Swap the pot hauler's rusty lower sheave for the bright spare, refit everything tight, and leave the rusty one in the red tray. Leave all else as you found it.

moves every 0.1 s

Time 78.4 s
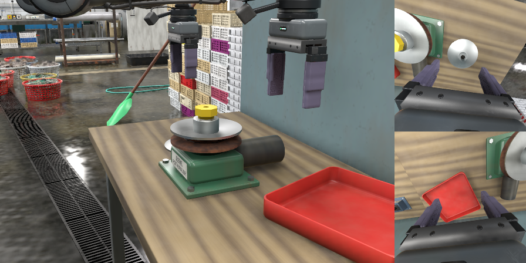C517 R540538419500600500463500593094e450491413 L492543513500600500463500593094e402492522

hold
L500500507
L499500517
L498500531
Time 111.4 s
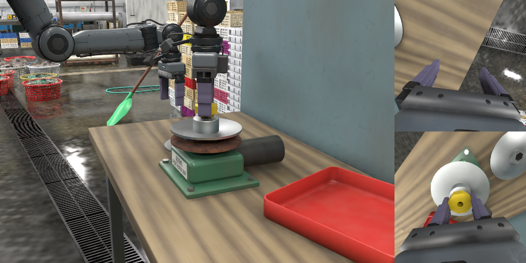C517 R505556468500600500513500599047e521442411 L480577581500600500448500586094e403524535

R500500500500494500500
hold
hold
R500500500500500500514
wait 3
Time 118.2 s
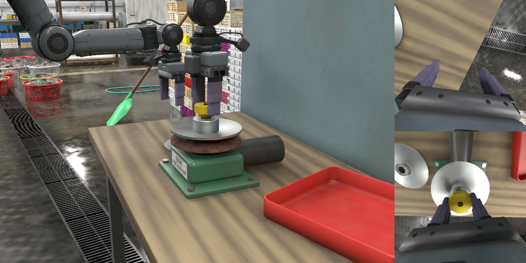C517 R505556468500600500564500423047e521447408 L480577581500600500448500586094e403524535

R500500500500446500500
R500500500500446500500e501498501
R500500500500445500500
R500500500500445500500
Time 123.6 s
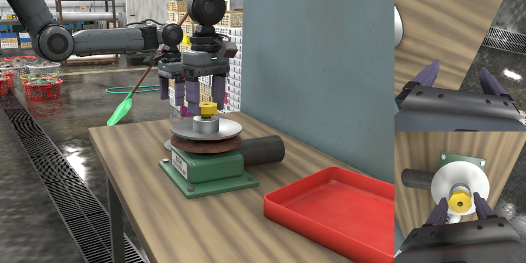C517 R505556468500600500423500436061e520458402 L480577581500600500448500586094e403524535

hold
hold
hold
R500501500500497500500
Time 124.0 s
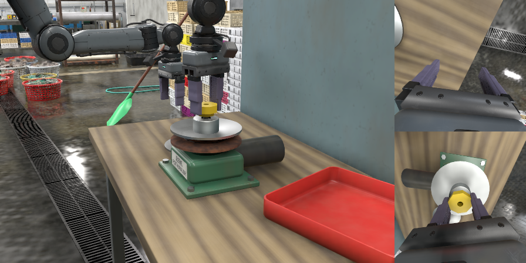C517 R505556468500600500423500436047e520458402 L480577581500600500448500586094e403524535

R500500500500485500500
R500500500500470500500
R500500500500459500500e501494504
R500500500500452500500
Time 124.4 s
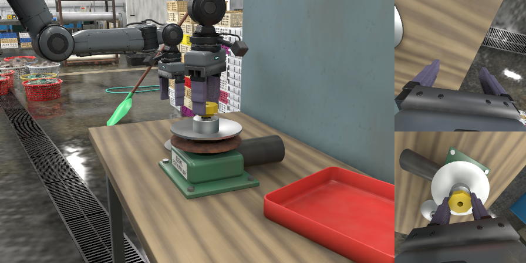C517 R505556468500600500455500411047e520456403 L480577581500600500448500586094e403524535

R500500500500449500500
R500500500500449500500e501492505
R500500500500449500500
R500500500500449500500
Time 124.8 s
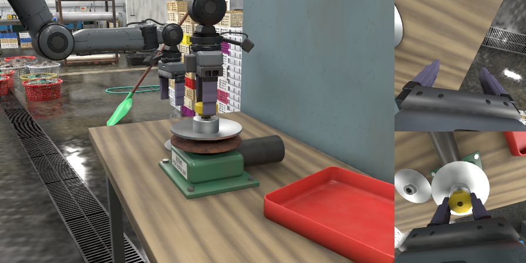C517 R505556468500600500531500405047e520453404 L481577581500600500448500586094e403523535

R500500500500449500500e502489504
R500500500500449500500
R500500500500448500500
R500500500500448500500
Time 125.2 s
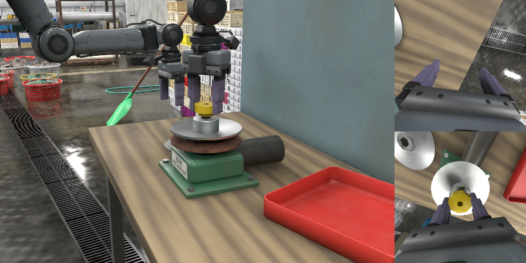C517 R505556468500600500589500454047e521449406 L480577581500600500448500586094e403524535

R500500500500449500500
R500500500500449500500e501489506
R500500500500449500500
R500499500500449500500
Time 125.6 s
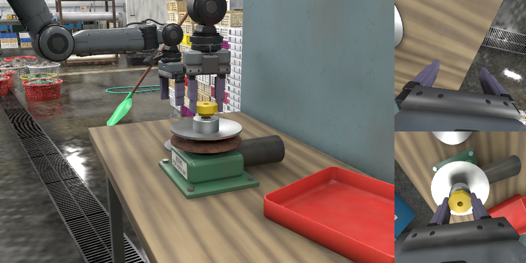C517 R505556468500600500596500530047e521445409 L481577581500600500448500586094e403524535

R500499500500448500500e500499500
R500498500500450500500
R500498500500459500500
R500499501500470500500
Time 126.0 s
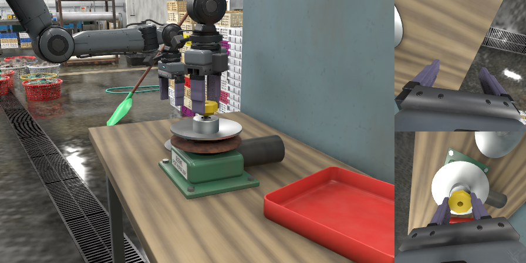C517 R505555468500600500552500585047e521444410 L480577581500600500448500586094e403525535

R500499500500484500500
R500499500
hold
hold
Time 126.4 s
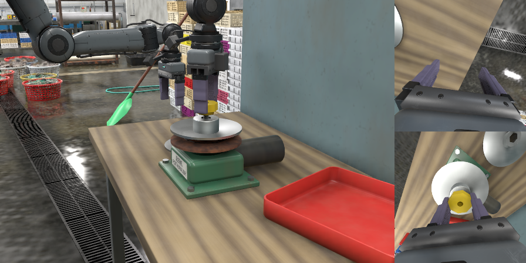C517 R505555468500600500540500592047e521443410 L480577581500600500448500586094e403525535

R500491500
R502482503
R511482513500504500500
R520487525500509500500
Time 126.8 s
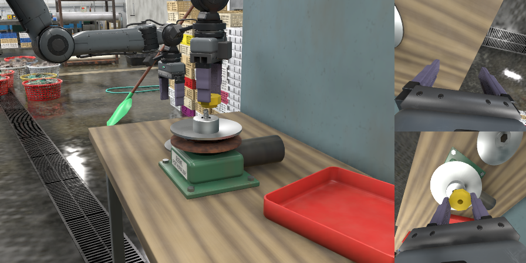C517 R508549472500600500544500590048e521440410 L480577581500600500448500586094e403525535

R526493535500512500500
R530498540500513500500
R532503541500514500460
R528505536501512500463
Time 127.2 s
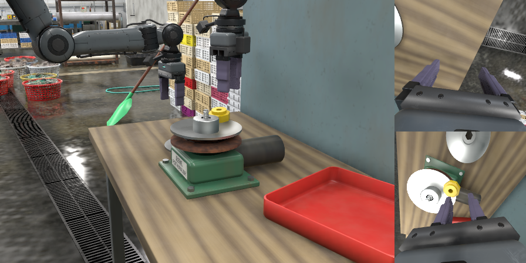C517 R521548490499600500561501579037e520441424 L481577581500600500448500586094e403525535

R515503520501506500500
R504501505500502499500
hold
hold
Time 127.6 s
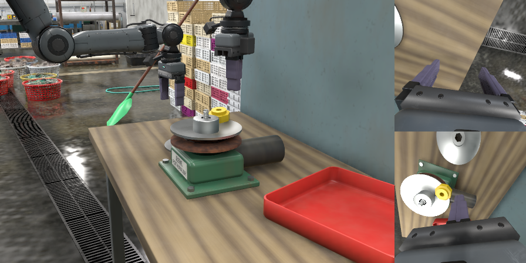C517 R523549493500600500564500577000e519443429 L480577581500600500448500586094e403525535

hold
R498501499497506499540
R496502497494514498540
R494503496492521497540
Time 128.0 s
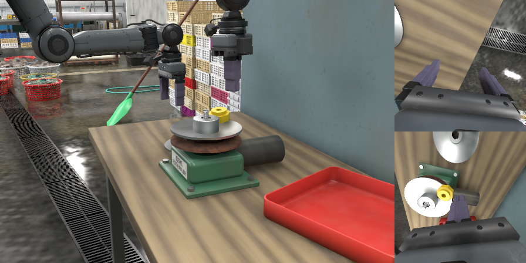C517 R522549492502600494574503567007e519444432 L480577581500600500448500586094e403525535

R493504494489527496540
R492504494487530496540e493500531
R490505494487531495540e490495535
R491504494487531495529e489498533
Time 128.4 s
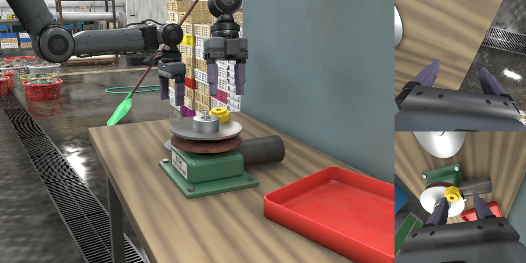C517 R518552489502597474596505526065e515444444 L481577581500600500448500586094e403525535

R491504494487531495500e488501532
R491504495488530496500e486502530
R492504496489528496500e488504526
R494503497491522497500e490503521
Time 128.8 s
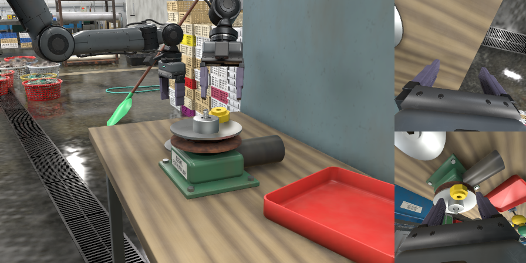C517 R514554487494591459598499482072e509445456 L481577581500600500448500586094e403524535

R495502497494515498500e491502515
R499500499497507498500e495500508 Le500499500
hold
hold
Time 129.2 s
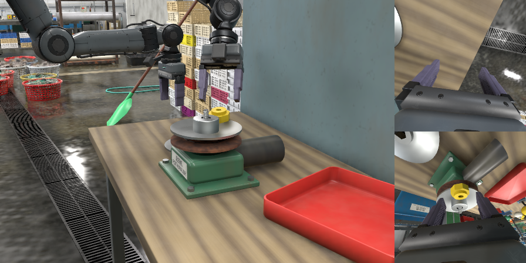C517 R514554486491589456596496473072e506446460 L480577581500600500448500586094e403525535

hold
hold
hold
R498508496
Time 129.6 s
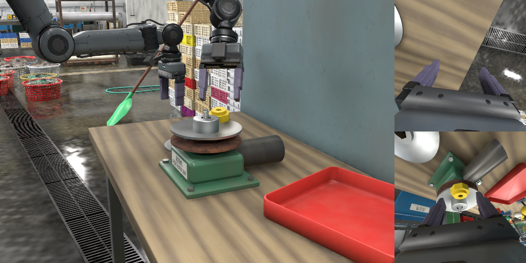C517 R514554486492589456596496473072e506446460 L480577581500600500448500586094e403525535

R498515492
R498517491500500501500
R498514492
R498511495
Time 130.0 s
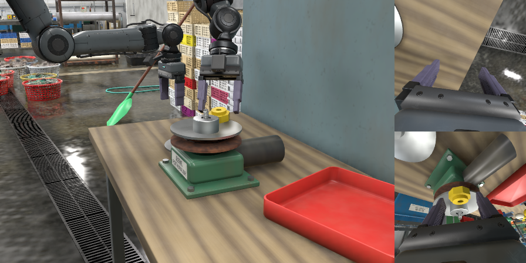C517 R513561483491589456596496473072e507450459 L480577581500600500448500586094e403525535

R498509496
R499505498
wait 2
R501500500500500500460
R500500500500500500460
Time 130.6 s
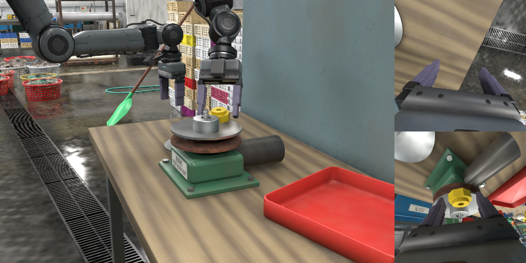C517 R513562482491589456596497473072e507451458 L480577581500600500448500586094e403525535

R500500500500500500460
hold
R500500500500500500460
R500500500500500500460
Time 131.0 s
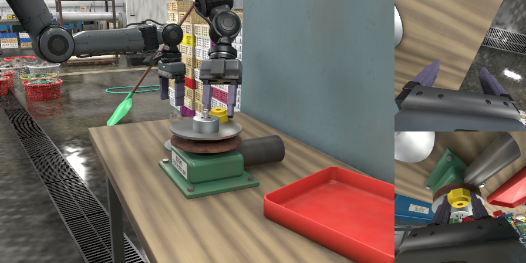C517 R513563482491589456596497473047e507451458 L480577581500600500448500586094e403525535

R500500500500500500490
R500500500500500500490
R500495500500500500490
R500487500
R498481501501500499500
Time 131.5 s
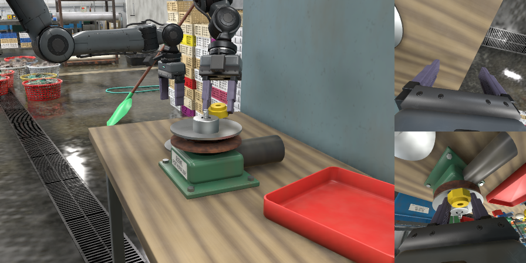C517 R513559482491590456596496473047e508449457 L480577581500600500448500586094e403525535

R493478502503500499500
R485482504506500499500
R477491506510500498500
R468500508514499497500
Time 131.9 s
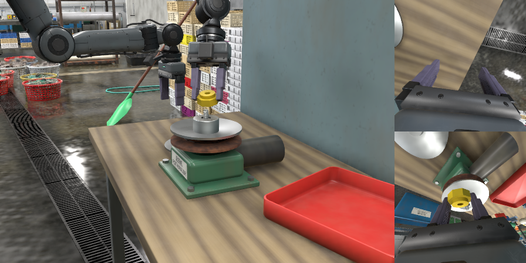C517 R505553484494594467596497473047e512442450 L481577581500600500448500586094e403525535

R462505510517499496500
R460507512519500495500
R460507513519500496500
R460509512519499496500
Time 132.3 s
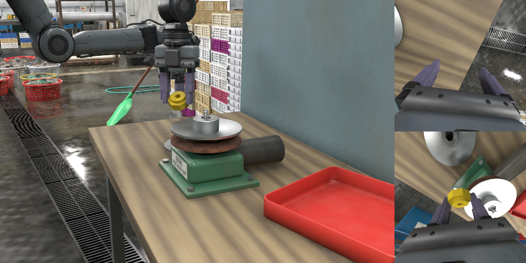C517 R487556488500600495596499474047e516444440 L480577581500600500448500586094e403525535

R460512511521499495500e504514489
R463515510523499494500
R466518509525499493500
R474518507524499494500
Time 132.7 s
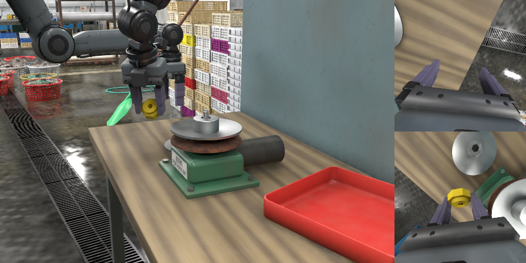C517 R471563492507595531597501475047e518454434 L480577581500600500448500586094e403525535

R484516504519500495500e501539466
R491515502516500495500e498538461
R493515502515499495500e495535463
R494514501513500495500e493531472
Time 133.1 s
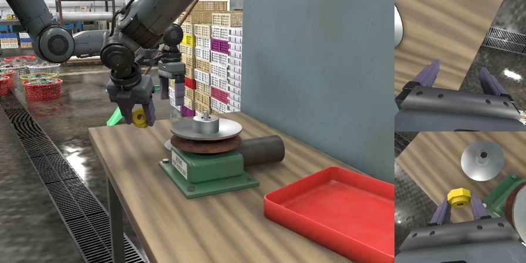C517 R466569493513584552597501475047e518470420 L480577581500600500448500586094e403525535

R496514501513500496500e491528483
R497514501513500496500e489529492
R498514501513499495500e487532496
R496517501514499494500e481539497
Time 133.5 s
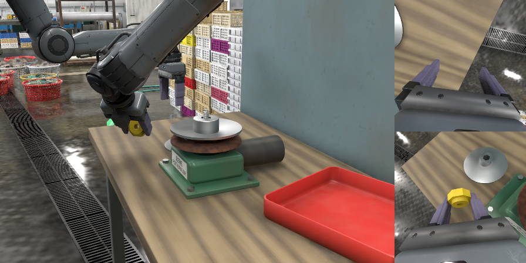C517 R464575493517572567597502474047e513482415 L480577581500600500448500586094e403525535

R495521502516500494500e475546495
R495522501514500494500e474542491
R496521500510499495500e476533488
R499520501e481522487
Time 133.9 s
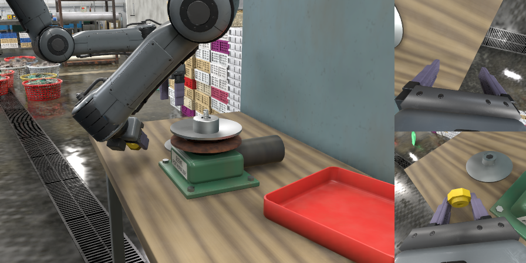C517 R462584494520558579597501474047e503499411 L480577581500600500448500586094e403525535

R500518500e486515487
R500511500e492509491
hold
hold
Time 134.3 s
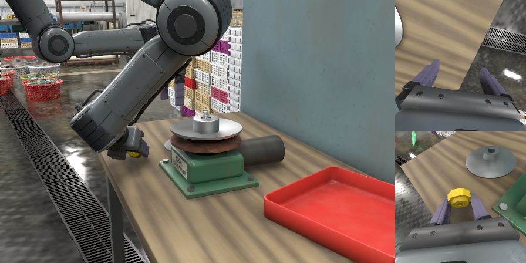C517 R462588494520558579597500475047e499504407 L480577581500600500448500586094e403525535

hold
R500503500501500500500
R500505500e494505495
R500506500501500500500e493506492
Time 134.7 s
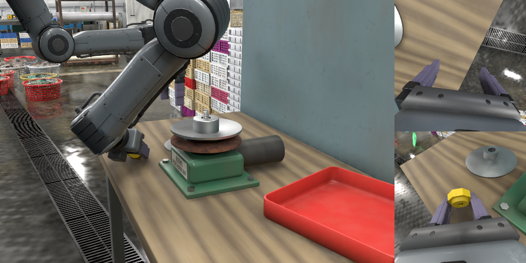C517 R462589494521557580597500475047e498505406 L480577581500600500448500586094e403525535

R500505500501500500500e494505493
R500503500
hold
hold
R500501500500500500517
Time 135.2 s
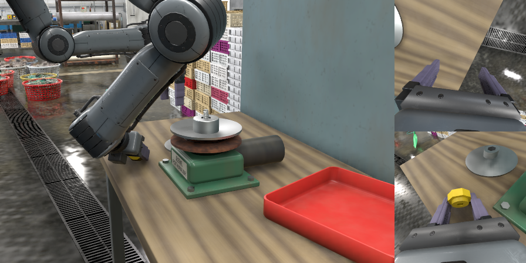C517 R462590494521556580597501475047e497506404 L480577581500600500448500586094e403525535

hold
hold
hold
hold
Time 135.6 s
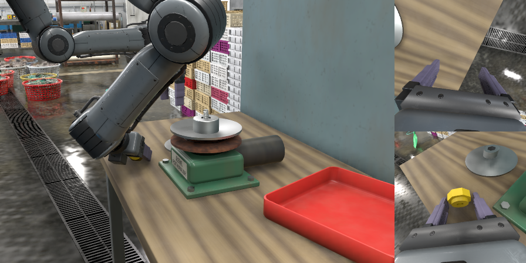C517 R462590494521556580597501475064e497506404 L480577581500600500448500586094e403525535

hold
hold
hold
R500500500495500502500e502497496
R500500501487500504500e506491489
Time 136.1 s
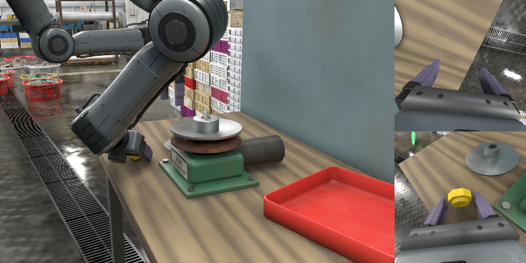C517 R462591494520561577597501475064e497505403 L480577581500600500448500586094e403525535

R501500501482500505500e507489487
R500499501481500506500
R499499501481500506500
R500499501481499506500
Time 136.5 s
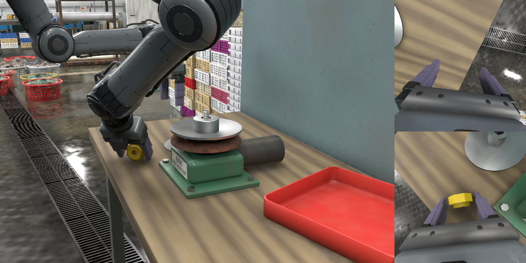C517 R462590495514581556597501474064e501501402 L480577581500600500448500586094e403525535

R500500501482499506500
R500500500483500506500
R500500500483500505500e499506525
R500501499481500506500e501502541
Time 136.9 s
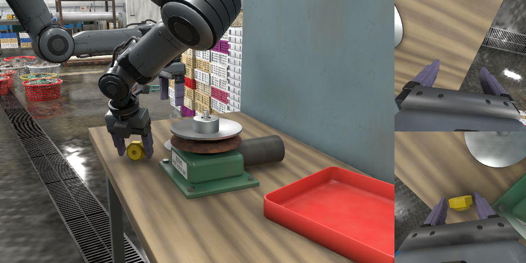C517 R462590495508594534597501475064e502501408 L480577581500600500448500586094e403525535

R500501500479500507500e501498554
R500500500477500507500
R499501500474500508500e495492566
R498501499470500509500e493480578
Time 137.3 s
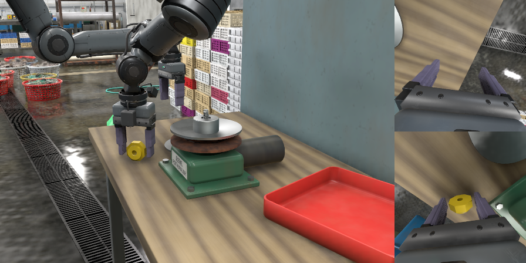C517 R462591494499600498597501475064e500499432 L480577581500600500448500586094e403525535

R499500499468500509500e485474581
R499500499469500509500e474474577
R498500499473500509500e465477570
R499499499478500507500e460481559
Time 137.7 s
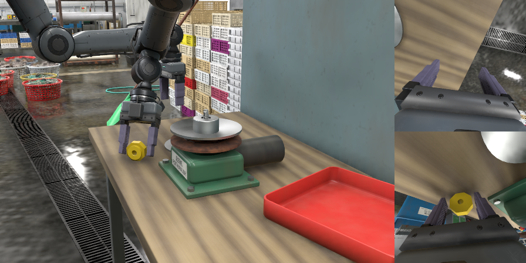C517 R462591494489591460597501475064e489489464 L481577581500600500448500586094e403525535

R501498501486500504500
R501498502
hold
hold
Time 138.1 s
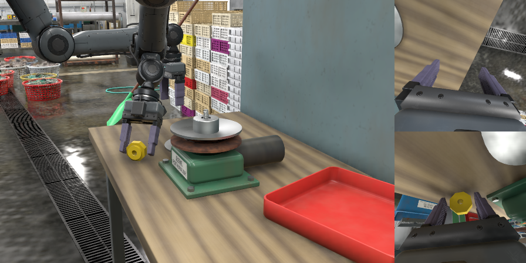C517 R462590494486585449597501475064e480487474 L480577581500600500448500586094e403525535

R500501500500500500460
R500501501500500500460
R500500500500500500460
R500500500500500500460
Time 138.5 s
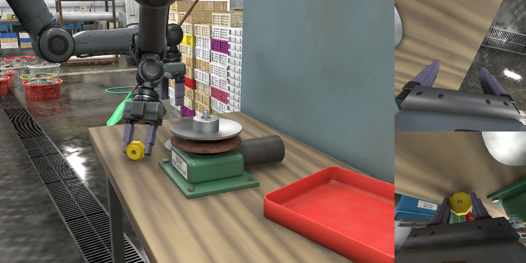C517 R462590494486585448597500475047e479487474 L480577581500600500448500586094e403525535

R500500500500500500460
R499500500500500500490
R500500500500500500490
R501497500502500499490e509493498
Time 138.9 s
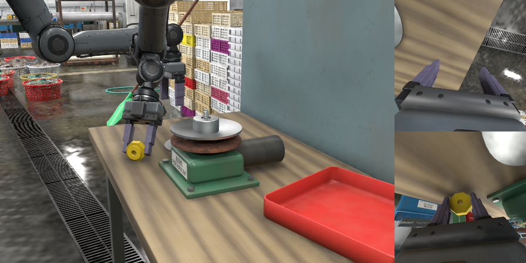C517 R462590494486585449597500475047e479487474 L480577581500600500448500586094e403525535

R500492500504500498500e519487493
R501491500510500497500e532485481
R502495501518500495500e541484468
R501498501524500493500e541486461
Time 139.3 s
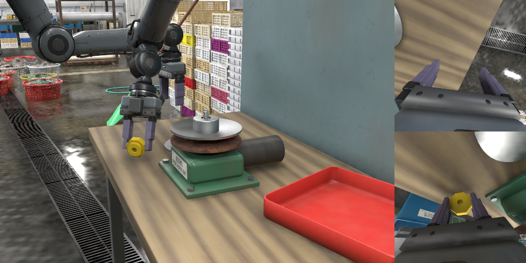C517 R462587495492594467597500475047e492480466 L481577581500600500448500586094e403525535

R499499502526500493500e535495455
R499499502527500493500
R499500502527500493500
R500500502527500492500
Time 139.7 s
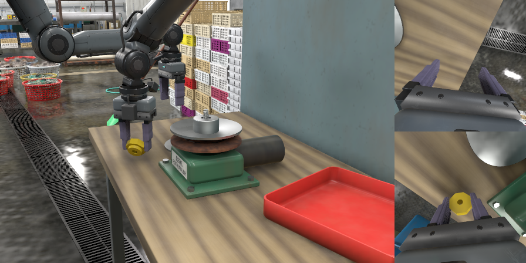C517 R462587496501600508597501475047e506479448 L481577581500600500448500586094e403525535

R499500501527500492500
R499500500524500493500e510509455
R500500500520500494500e505512457
R500501501518499495500e500514461
